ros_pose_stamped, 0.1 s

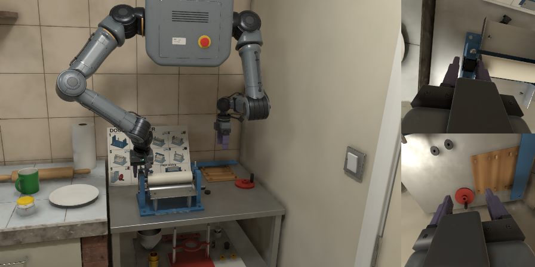R 217 -214 204, 0 0 -100, 99 13 0, 72. L 1 187 147, 40 5 -91, 13 -99 0, 37. Base. Camera -1437 147 761, 95 -14 -29, -14 -99 4
right_pose: {position: {x: 0.2173, y: -0.2145, z: 0.2044}, orientation: {x: 0.660, y: 0.751, z: -0.001, w: 0.002}}
right_gripper: {position: 0.0724}
left_pose: {position: {x: 0.0009, y: 0.1872, z: 0.1470}, orientation: {x: -0.976, y: -0.064, z: -0.207, w: 0.012}}
left_gripper: {position: 0.0372}
base: {forward: 0.0000, left: 0.0000, turn_left: 0.000}

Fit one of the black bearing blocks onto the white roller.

right_pose: {position: {x: 0.2174, y: -0.2149, z: 0.2044}, orientation: {x: 0.659, y: 0.752, z: -0.001, w: 0.003}}
left_pose: {position: {x: 0.0009, y: 0.1852, z: 0.1468}, orientation: {x: -0.976, y: -0.064, z: -0.207, w: 0.010}}
left_gripper: {position: 0.0415}
base: {forward: -0.0001, left: 0.0002, turn_left: 0.000}
